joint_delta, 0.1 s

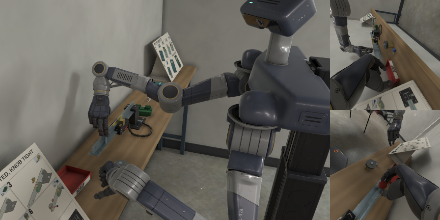R joints -19 80 55 30 -18 -110 -103, 601 -41 136, -1 -1 -100, -28 96 0, 21, tips 11 28 125, 24 65 126, 6 64 126, -10 41 61, -22 39 55. L joints 85 41 -73 110 79 -71 -96, 479 249 114, 71 0 -71, -2 100 -2, 20, tips 15 -22 124, 15 -71 125, 7 -44 74, -10 -40 66, -21 -39 59. Torso joints 596. Base. Camera 157 867 721, 20 -88 -44, -97 -24 5

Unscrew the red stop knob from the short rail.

R417457551691471532619507t500495500i500503500m501504500r500500500l500500500 L499501501500501500500501t500500500i500500500l499500500
